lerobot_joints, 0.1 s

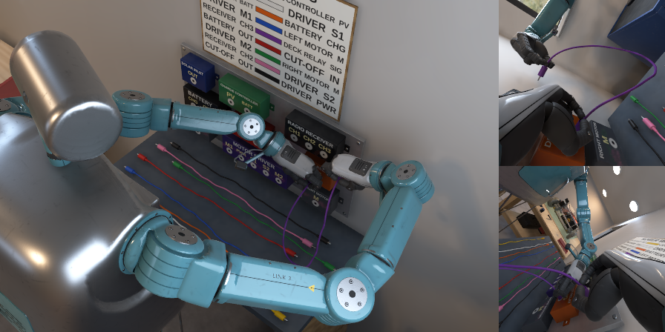R joints 56 52 -41 73 121 -80 -92, 507 -271 292, 27 40 -88, -15 92 37, 0, tips 17 36 106, 19 54 108, 6 44 67. L joints 69 -8 -83 42 109 -29 -69, 542 -189 173, 31 -32 -90, -1 94 -34, 0, tips 19 -35 106, 20 -52 108, 7 -45 65. Torso joints 452. Base. Camera -295 -671 1308, 52 42 -74, 64 -77 0
{"right_j1.pos": 55.8, "right_j2.pos": 51.5, "right_j3.pos": -40.8, "right_j4.pos": 73.4, "right_j5.pos": 121.4, "right_j6.pos": -80.1, "right_j7.pos": -92.0, "right_grip.pos": 0, "right_thumb_x.pos": 17.3, "right_thumb_y.pos": 36.4, "right_thumb_z.pos": 106.2, "right_index_x.pos": 19.1, "right_index_y.pos": 53.5, "right_index_z.pos": 107.7, "right_middle_x.pos": 6.4, "right_middle_y.pos": 43.7, "right_middle_z.pos": 66.7, "left_j1.pos": 68.7, "left_j2.pos": -8.3, "left_j3.pos": -83.1, "left_j4.pos": 42.1, "left_j5.pos": 108.6, "left_j6.pos": -28.6, "left_j7.pos": -69.2, "left_grip.pos": 0, "left_thumb_x.pos": 19.1, "left_thumb_y.pos": -35.1, "left_thumb_z.pos": 106.1, "left_index_x.pos": 19.5, "left_index_y.pos": -52.1, "left_index_z.pos": 107.7, "left_middle_x.pos": 6.6, "left_middle_y.pos": -44.8, "left_middle_z.pos": 64.8, "t1.pos": 451.9, "forward.pos": 0.0, "left.pos": 0.0, "turn_left.pos": 0.0}

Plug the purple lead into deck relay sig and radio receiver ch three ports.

{"right_j1.pos": 56.0, "right_j2.pos": 51.4, "right_j3.pos": -40.9, "right_j4.pos": 73.1, "right_j5.pos": 121.3, "right_j6.pos": -80.2, "right_j7.pos": -92.1, "right_grip.pos": 0, "right_thumb_x.pos": 17.5, "right_thumb_y.pos": 38.7, "right_thumb_z.pos": 105.1, "right_index_x.pos": 19.2, "right_index_y.pos": 50.8, "right_index_z.pos": 106.7, "right_middle_x.pos": 6.4, "right_middle_y.pos": 43.7, "right_middle_z.pos": 66.9, "left_j1.pos": 68.6, "left_j2.pos": -8.8, "left_j3.pos": -82.5, "left_j4.pos": 40.7, "left_j5.pos": 109.0, "left_j6.pos": -29.1, "left_j7.pos": -70.4, "left_grip.pos": 0, "left_thumb_x.pos": 17.6, "left_thumb_y.pos": -37.1, "left_thumb_z.pos": 105.6, "left_index_x.pos": 19.0, "left_index_y.pos": -53.1, "left_index_z.pos": 107.2, "left_middle_x.pos": 6.6, "left_middle_y.pos": -44.3, "left_middle_z.pos": 66.7, "t1.pos": 451.9, "forward.pos": 0.1, "left.pos": 0.0, "turn_left.pos": 0.0}
